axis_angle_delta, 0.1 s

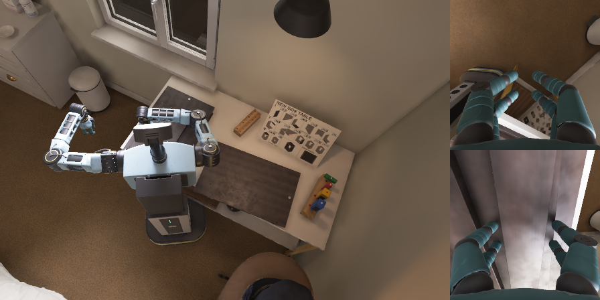R 387 106 799, 0 0 -100, 59 80 0, 83, tips 19 -50 131, 19 50 131, -19 50 131, -19 -50 131. L 420 450 815, -1 4 -100, 100 8 -1, 21, tips 19 19 131, 19 -19 131, -19 -19 131, -19 20 131. Base. Camera -475 -136 2448, 39 -12 -91, -11 -99 8

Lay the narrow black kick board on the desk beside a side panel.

right position: 0.0 -0.1 -0.1; gripper: 8.4; thumb: 0.0 -0.1 -0.1; index: 0.0 0.0 0.0; middle: 0.0 0.0 0.1; ring: 0.0 0.0 0.0
left position: 0.0 0.0 0.0; gripper: 2.1; thumb: 0.0 0.0 0.0; index: 0.0 0.0 0.0; middle: 0.0 0.0 0.0; ring: 0.0 0.0 0.0
base: 0.0 0.0 0.0
